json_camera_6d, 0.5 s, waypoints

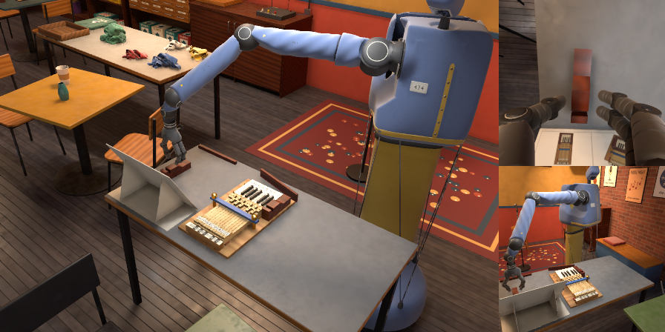R -385 -42 2218, -1 84 54, 77 36 -53, 54, tips 0 -39 177, 15 38 178, -15 37 178. Base. Camera 1293, 2 -84 -55
{"arm": {"position": [-0.385, -0.042, 2.218], "rotation": [0.638, -0.413, 0.650, 0.770, 0.355, -0.530], "gripper": 0.054, "thumb": [0.000, -0.039, 0.177], "index": [0.015, 0.038, 0.178], "middle": [-0.015, 0.037, 0.178]}, "base": [0.000, 0.000, 0.000]}

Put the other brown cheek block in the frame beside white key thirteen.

{"arm": {"position": [-0.388, -0.008, 2.243], "rotation": [0.638, -0.411, 0.651, 0.770, 0.362, -0.526], "gripper": 0.054, "thumb": [0.000, -0.039, 0.177], "index": [0.015, 0.038, 0.178], "middle": [-0.015, 0.037, 0.178]}, "base": [0.000, 0.000, 0.000]}
